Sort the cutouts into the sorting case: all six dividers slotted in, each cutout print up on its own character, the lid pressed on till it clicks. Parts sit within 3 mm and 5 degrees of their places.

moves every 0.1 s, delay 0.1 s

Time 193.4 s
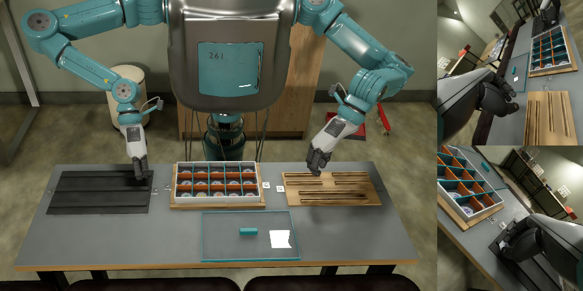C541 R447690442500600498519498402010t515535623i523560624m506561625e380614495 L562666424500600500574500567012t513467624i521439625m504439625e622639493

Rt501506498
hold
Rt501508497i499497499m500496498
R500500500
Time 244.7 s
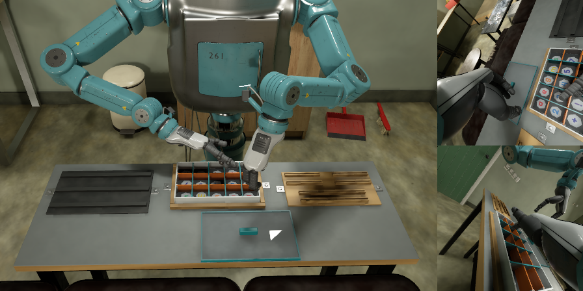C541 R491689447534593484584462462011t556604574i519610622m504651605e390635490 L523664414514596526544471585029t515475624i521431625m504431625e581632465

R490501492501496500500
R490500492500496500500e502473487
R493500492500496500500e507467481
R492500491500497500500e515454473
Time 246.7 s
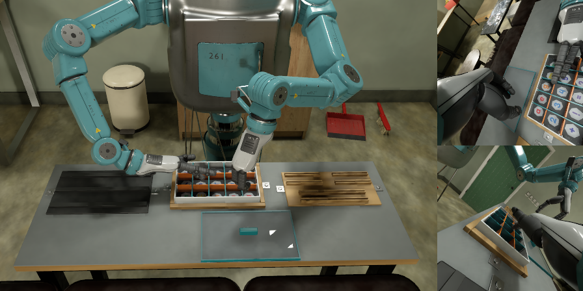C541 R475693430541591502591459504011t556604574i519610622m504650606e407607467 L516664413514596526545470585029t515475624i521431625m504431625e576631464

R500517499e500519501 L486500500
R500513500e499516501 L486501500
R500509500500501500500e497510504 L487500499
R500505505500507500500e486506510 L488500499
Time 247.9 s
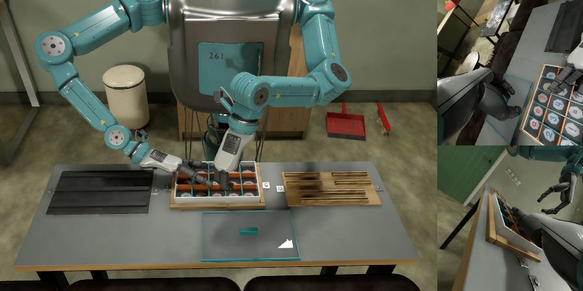C541 R475699436538591484584459465012t556604574i519613621m504650606e390623483 L507664413513596526545471584029t515475624i521431625m504431625e568629463

R504500508500517500500
R501497505500511500500
R499492502
R500485500
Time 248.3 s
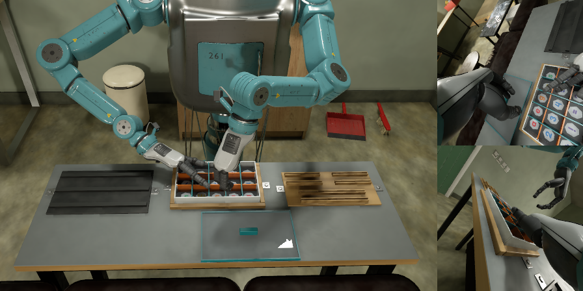C541 R476699439534591477576459449011t556604574i519611622m504650606e386633494 L507664413513596526545471584029t515475624i521431625m504431625e568630463

R501479498
R501480490
R502486481
R502493477
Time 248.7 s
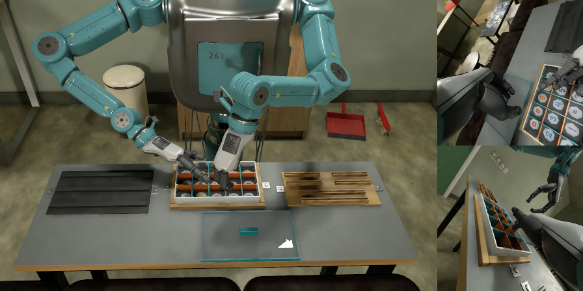C541 R476691436534591477576459450011t556604574i519610622m504650606e385628493 L507664413513596526545471585029t515475624i521431625m504431625e568629463

R502498479
R501500487
hold
hold
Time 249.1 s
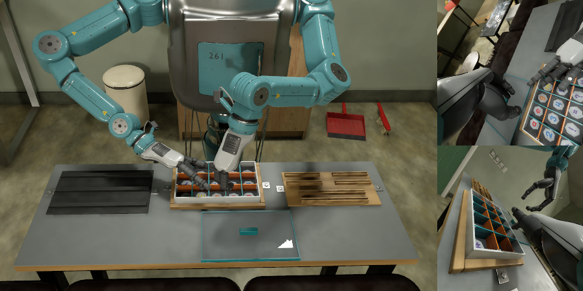C541 R477690429534591477576459450011t556604574i519610622m504650606e388624487 L507664413513596526545471585029t515475624i521431625m504431625e568629463

hold
R500509500
R500517501
R500520501
R500517500
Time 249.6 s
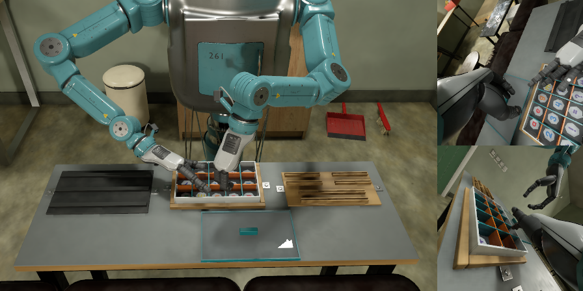C541 R477694429534591477576459450011t556604574i519610622m504650606e389627487 L507664413513596526545471584029t515475624i521431625m504431625e568629463

R500513500
R500509499
R500505496500494500500
R500502493500488500500
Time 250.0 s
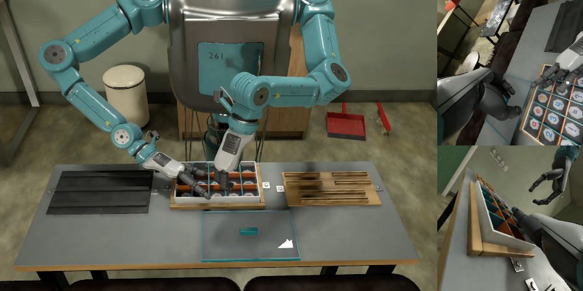C541 R477699429534591477576459450011t556604574i519610622m504650606e390631487 L507664413513596526545471584029t515475624i521431625m504431625e568629463

R498500491500485500500
R497500492500485500500i501500500
R496500492500485501500i501500500
R495501491500484501500i500500501
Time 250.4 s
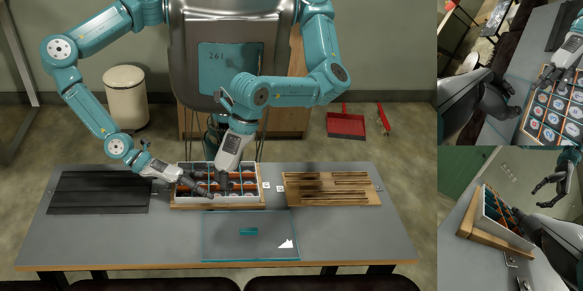C541 R476700426539591484584458466011t556604574i519611622m504650606e396621477 L507664413513596526545471585029t515475624i521431625m504431625e568629463

R495501488500484501500
R496500488501486500500e520500485
R499496492501491500500e510501494
R500493498e500499500
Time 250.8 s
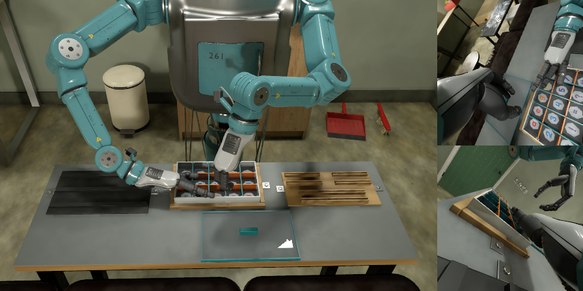C541 R475699422541591493590459485011t556604574i520611622m504650606e404618469 L507664413513596526545471585029t515475624i521431625m504431625e568629463

R500484500e493492504
R500479502500500500500e490488506
R501480511500495500500e490489506
R501485522500490500500e490493507
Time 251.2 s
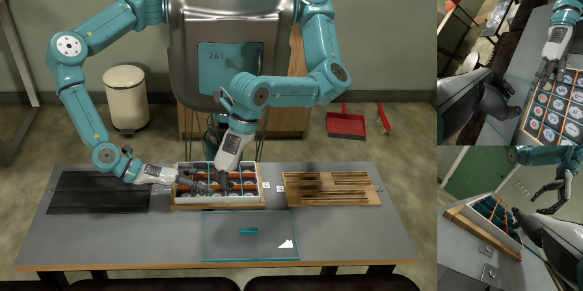C541 R474694422541591494590459488011t556604574i520610622m504650606e403616470 L507664413513596526545471584029t515475624i521431625m504431625e568629463

R501493531500486500500e491495507
R501498534500485500500e493499505
R501501530501486500500e495503504
R501501522501490500500
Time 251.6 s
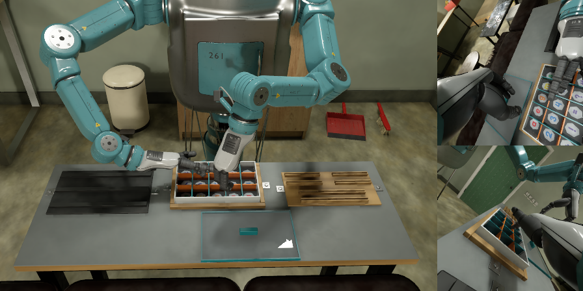C541 R475690434541591501591459504011t556604574i520610622m504651606e399613473 L507664413513596526545471584029t515475624i521431625m504431625e568630463

R501501513500494500500
hold
R500500500
hold
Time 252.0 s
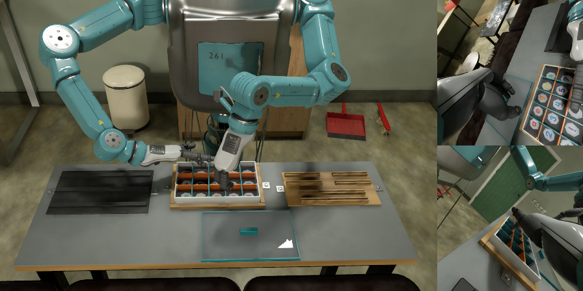C541 R475690440541591505590459513011t556604574i520610622m504651606e398614474 L507664413513596526545471585029t515475624i521431625m504431625e568629463

hold
hold
R500509500501500498500
R500518500501500497500
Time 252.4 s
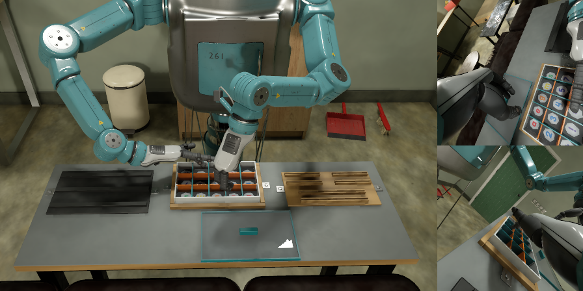C541 R475690440541591505590459513011t556604574i520610622m504651606e398614474 L507664413513596526545471585029t515475624i521431625m504431625e568629463

R501522501501500497500
R501519500501500497500
R500515501
R500510501500502499500
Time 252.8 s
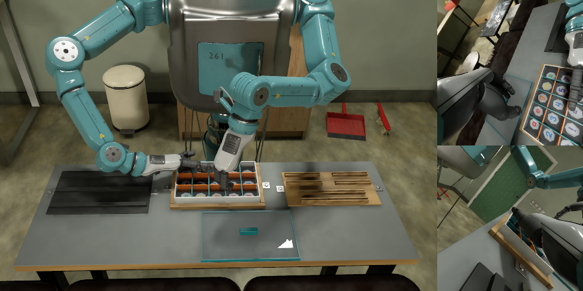C541 R476699440545589507588455513011t556604574i520610622m504651606e400621473 L507664413513596526545471585029t515475624i521431625m504431625e568629463

R498505504499508500500
R495502508499514500500
R495501512500518500500
R497501514500519500500i500499501
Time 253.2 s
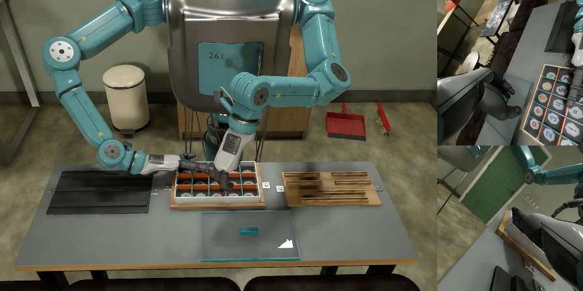C541 R475701442546589500589454501012t556604574i519612621m504651606e397623477 L507664413513596526545471585029t515475624i521431625m504431625e568629463

R499501514500518500500
R501501514500518500500
R503501514500519500500
R504501512500519500500
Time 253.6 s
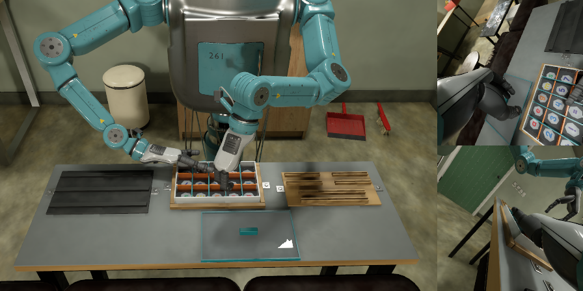C541 R475700447544589489586454477013t556604574i519614621m504651606e388625487 L507664413513596526545471584029t515475624i521431625m504431625e568629463

R504501510500517500500i500499501
R505501508499517500500
R504501506499517500500
R502501506500518500500
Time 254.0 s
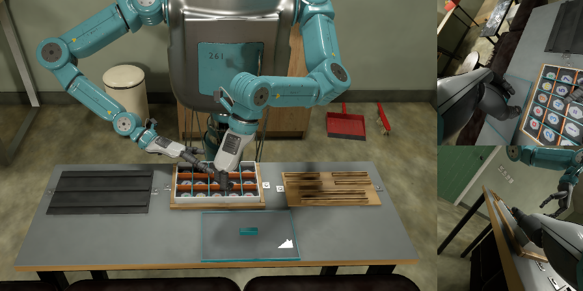C541 R477700450540589478577455456012t556604574i519612622m504651606e383635501 L507664413513596526545471584029t515475624i521431625m504431625e568629463

R501498504500513500500
R499494501
R500488500
R500482499
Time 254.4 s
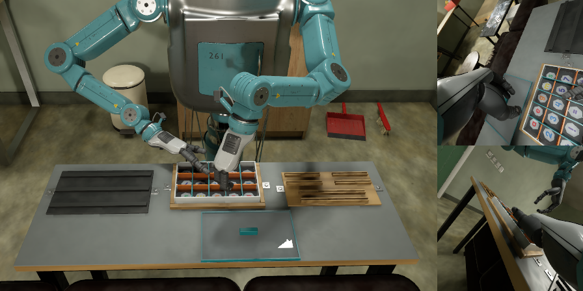C541 R477699451536589473570455445011t556604574i519610622m504651606e383644511 L507664413513596526545471584029t515475624i521431625m504431625e568629463

R497480497499503500500
R494482493500507500500
R490489490500511500500
R487497486500514500500
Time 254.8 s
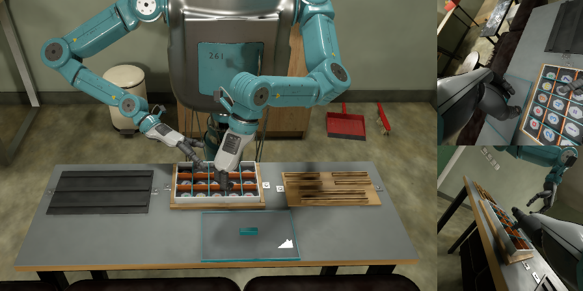C541 R475691449534589470566455441011t556604574i519610622m504651606e381641512 L507664413513596526545471584029t515475624i521431625m504431625e568629463

R486501485500515500500
R487501487500514500500
R491501492499509500500
hold
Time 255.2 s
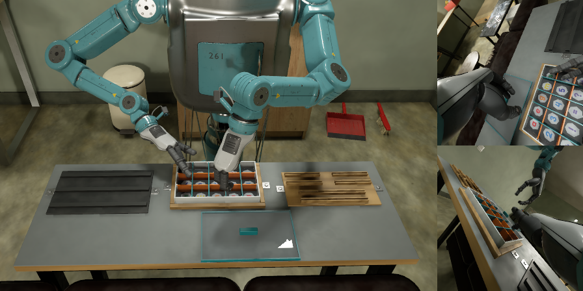C541 R470691444528589464553455428011t556604574i519610622m504651606e382644515 L507664413513596526545471584029t515475624i521431625m504431625e568629463

R499500499
hold
hold
R500507500502500502500
R500514500503500503500
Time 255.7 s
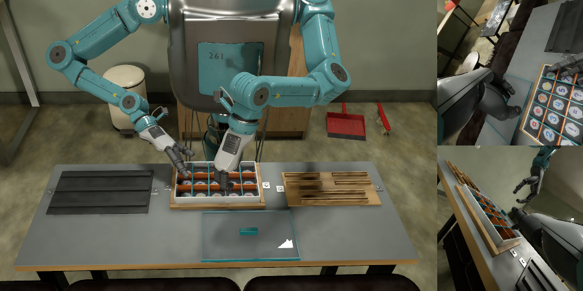C541 R469691443527589463552455428011t556604574i519610622m504651605e383645516 L507664413513596526545471584029t515475624i521431625m504431625e568629463

R500516500504500503500
R500514500503500502500
R500511500502500501500
R499509500501498501500
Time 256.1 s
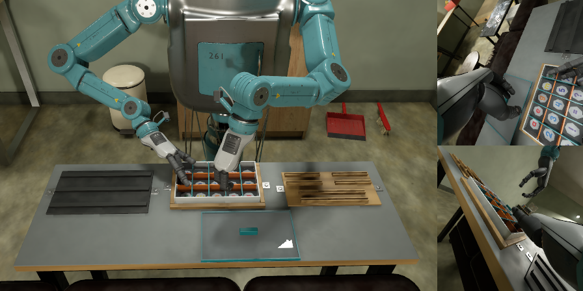C541 R469698443524592468554460426011t556604574i519610622m504651605e384647515 L507664413513596526545471585029t515475624i521431625m504431625e568629463

R496505496501492501500
R492503492500486500500
R490501491500483500500
R491500493500483500500
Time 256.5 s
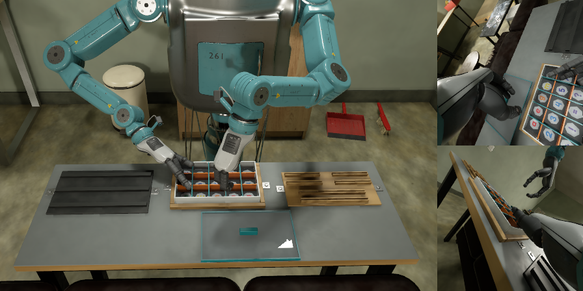C541 R467700441527592471564461434012t556604574i519612622m504651605e383643511 L507664413513596526545471585029t515475624i521431625m504431625e568629463

R493500494501485500500
R496500494501487499500
R497500493500488500500
R497500490500486500500
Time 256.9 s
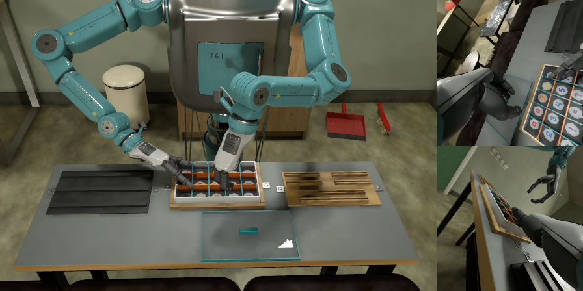C541 R465699439533592478576460449012t556604574i520611622m504651605e381629500 L507664413513596526545471585029t515475624i521431625m504431625e568629463

R497500490501485501500e515470465
R497496493e510480480
R499493499
R500485500
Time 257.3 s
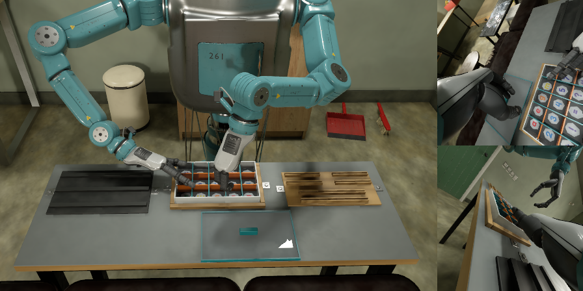C541 R464698436535592483584461461012t556604574i520611622m504651605e386618488 L507664413513596526545471585029t515475624i521431625m504431625e568629463

R502481500500498500500
R506481498500495500500
R511485497500492500500
R515492495501488500500
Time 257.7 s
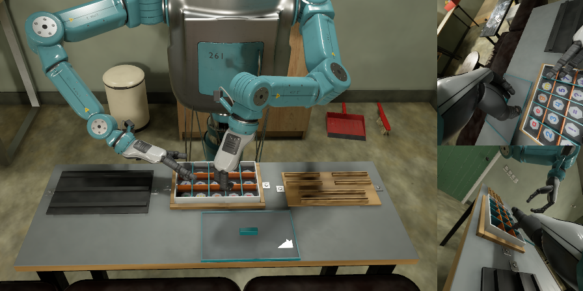C541 R465691435536592485585461465011t556604574i519611622m504651605e386611486 L507664413513596526545471584029t515475624i521431625m504431625e567629463

R518498494501485500500e520495476
R518501494500485500500e520502478
R515502495500488500500e517504483
R509500497500493500500
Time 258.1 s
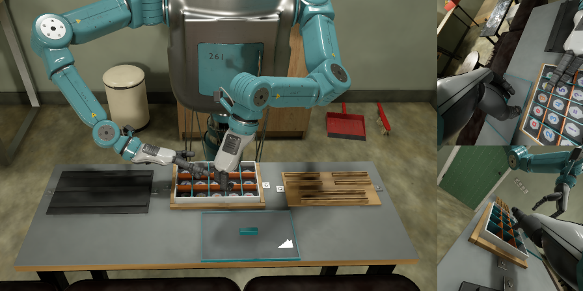C541 R472690433539592493590461483011t556604574i519611622m504651605e393609478 L507664413513596526545471584029t515475624i521431625m504431625e568630463

hold
hold
hold
R500508500
R500516500e500518501
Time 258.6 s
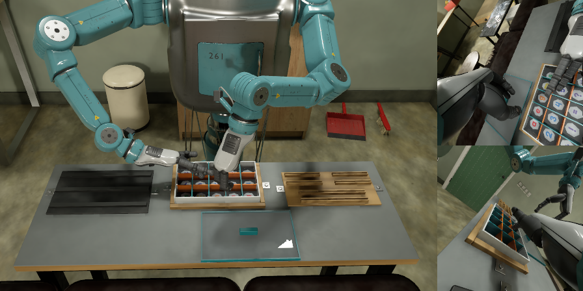C541 R474690433539592494591461486011t556604574i519611622m504651605e396609475 L507664413513596526545471584029t515475624i521431625m504431625e568630463

R500520500500500499500
R499518499
R500513499
R500509500499501500500
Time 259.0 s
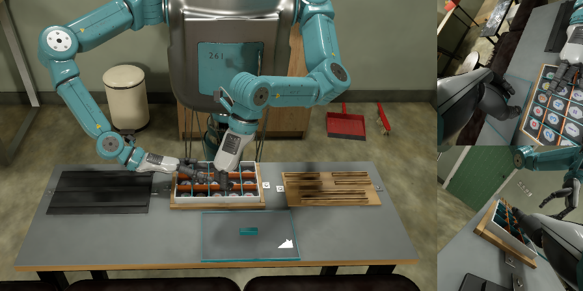C541 R474697433540592494591460486011t556604574i519611622m504651605e397616475 L507664413513596526545471584029t515475624i521431625m504431625e568629463

R502506503499507500500
R503504507500514500500
R504502510500517500500
R504501512500517500500
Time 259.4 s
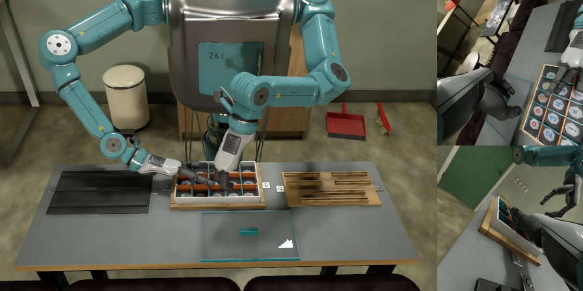C541 R475699434539591490589460478012t556604574i519612621m504651605e394619478 L507664413513596526545471584029t515475624i521431625m504431625e568629463

R504500513500517500500
R502500512500517500500
R501500511500517500500
R500500508500517501500
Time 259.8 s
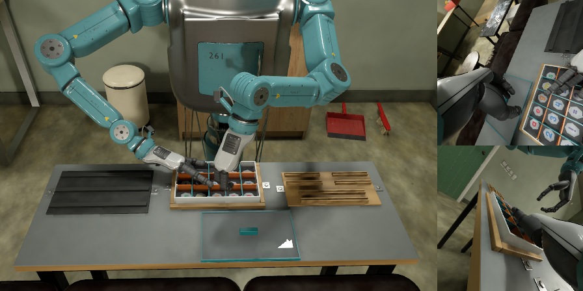C541 R476700438535592481581460457012t556604574i519611622m504651605e387628489 L507664413513596526545471584029t515475624i521431625m504431625e568629463

R502500506500517501500
R503500503499516500500
R502497501499510499500
R501492500500504500500
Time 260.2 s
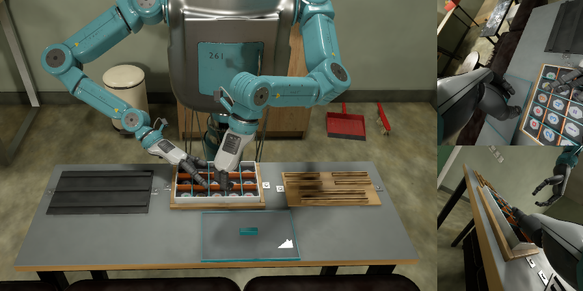C541 R477699441529592473568461439012t556604574i519611622m504651605e386641501 L507664413513596526545471584029t515475624i521431625m504431625e568629463

R501483500500501500500
R501476501500499500500
R499479504500493500500
R498487507500487500500
